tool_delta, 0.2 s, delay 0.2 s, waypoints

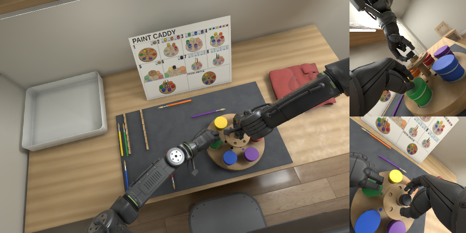R 167 757 257, 0 96 -27, 2 27 96, 39, tips 7 14 103, 21 65 105, 5 66 105, -8 35 50, -18 34 45. L 84 809 245, 47 82 33, -67 58 -47, 3, tips 14 -33 104, 20 -48 105, 5 -48 105, -8 -34 55, -18 -33 50. Base. Camera 894, -8 91 40, 100 9 0

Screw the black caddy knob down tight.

R499499501500468383502t505499501i500501500m500501500r500499504l500500503 L500503506499500500526t496526502i500500500m500500500r500500500l500500499 B500500500
